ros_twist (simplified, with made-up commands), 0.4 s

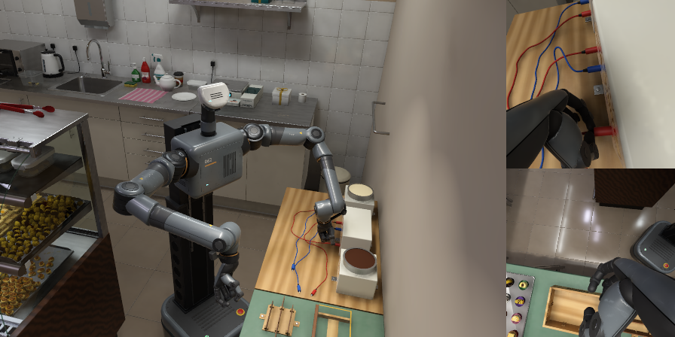R 605 -343 251, 81 -10 -58, -59 -20 -78, 13, tips 17 26 108, 26 67 109, 6 44 75, -13 40 67. L 510 353 34, 55 -8 -83, 68 -54 50, 0, tips 17 -37 107, 25 -55 111, 6 -45 64, -14 -43 57. Base. Camera 1265 -940 1254, -62 61 -49, 69 72 3

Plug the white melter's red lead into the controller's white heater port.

right_twist: {linear: {x: 0.000, y: 0.000, z: 0.000}, angular: {x: 0.00, y: 0.00, z: 0.00}}
right_gripper: {position: 0.013}
right_thumb: {thumb_x: 0.000, thumb_y: 0.000, thumb_z: 0.000}
right_index: {index_x: 0.000, index_y: 0.000, index_z: 0.000}
right_middle: {middle_x: 0.000, middle_y: 0.000, middle_z: 0.000}
right_ring: {ring_x: 0.000, ring_y: 0.000, ring_z: 0.000}
left_twist: {linear: {x: 0.006, y: 0.002, z: 0.001}, angular: {x: 0.00, y: 0.00, z: 0.00}}
left_gripper: {position: 0.011}
left_thumb: {thumb_x: -0.002, thumb_y: 0.040, thumb_z: 0.008}
left_index: {index_x: 0.005, index_y: -0.048, index_z: 0.009}
left_middle: {middle_x: 0.000, middle_y: 0.001, middle_z: 0.019}
left_ring: {ring_x: 0.000, ring_y: 0.008, ring_z: 0.022}
cmd_vel: {linear: {x: 0.000, y: 0.000}, angular: {z: 0.000}}
